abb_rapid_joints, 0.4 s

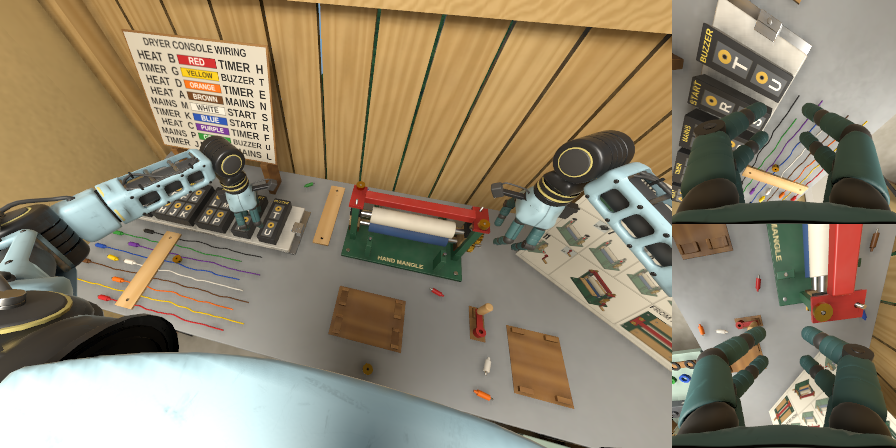R joints 51 50 -50 96 67 -100 42, 495 -285 1068, 0 0 -100, 99 -13 0, 36, tips 19 -26 131, 19 26 131, -19 26 131, -19 -26 131. L joints 38 61 -53 97 67 -83 59, 451 339 971, 0 0 -100, -87 -49 0, 36, tips 18 26 131, 19 -26 131, -19 -26 131, -19 26 131. Torso joints 862. Base. Camera 120 17 1550, 53 13 -84, 24 -97 0
T_ROB_R: MoveAbsJ [51.5,50.5,-49.8,95.6,67.1,-100.2,42.1], vmax, fine, tool0;
T_ROB_R: g_MoveTo 36.0;
T_ROB_R: Set_thumb [18.6,-26.2,131.1];
T_ROB_R: Set_index [18.6,26.0,130.9];
T_ROB_R: Set_middle [-18.6,26.3,130.7];
T_ROB_R: Set_ring [-18.6,-26.3,131.1];
T_ROB_L: MoveAbsJ [38.2,61.3,-53.0,97.3,66.5,-82.6,59.2], vmax, fine, tool0;
T_ROB_L: g_MoveTo 35.7;
T_ROB_L: Set_thumb [18.3,26.1,130.9];
T_ROB_L: Set_index [18.6,-25.8,130.8];
T_ROB_L: Set_middle [-18.6,-25.8,131.1];
T_ROB_L: Set_ring [-18.6,26.1,130.7];
Set_torso [861.6];
Set_base [0.0,0.0,0.0];

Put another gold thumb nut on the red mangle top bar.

T_ROB_R: MoveAbsJ [51.6,50.2,-49.9,95.0,67.0,-100.2,41.8], vmax, fine, tool0;
T_ROB_R: Set_thumb [18.6,-26.3,131.1];
T_ROB_R: Set_index [18.6,26.1,130.8];
T_ROB_R: Set_middle [-18.6,26.4,130.6];
T_ROB_R: Set_ring [-18.6,-26.4,131.0];
T_ROB_L: MoveAbsJ [38.4,60.9,-53.1,96.7,66.5,-82.7,59.0], vmax, fine, tool0;
T_ROB_L: g_MoveTo 35.9;
T_ROB_L: Set_thumb [18.3,26.2,130.8];
T_ROB_L: Set_index [18.6,-25.1,131.1];
T_ROB_L: Set_middle [-18.6,-26.0,131.1];
T_ROB_L: Set_ring [-18.6,26.2,130.6];
Set_base [-26.7,-0.1,0.0];
